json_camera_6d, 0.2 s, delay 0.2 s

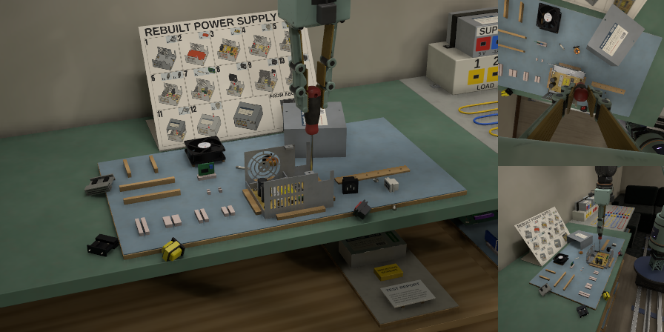R 127 -139 1567, 2 88 48, 92 -21 34, 30. Base. Camera 816, -3 -89 -46
{"arm": {"position": [0.127, -0.139, 1.567], "rotation": [-0.400, -0.429, 0.810, 0.916, -0.207, 0.343], "gripper": 0.030}, "base": [0.000, 0.000, 0.000]}

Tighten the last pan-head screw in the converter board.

{"arm": {"position": [0.126, -0.139, 1.566], "rotation": [-0.864, -0.224, 0.450, 0.502, -0.409, 0.762], "gripper": 0.021}, "base": [0.000, 0.000, 0.000]}
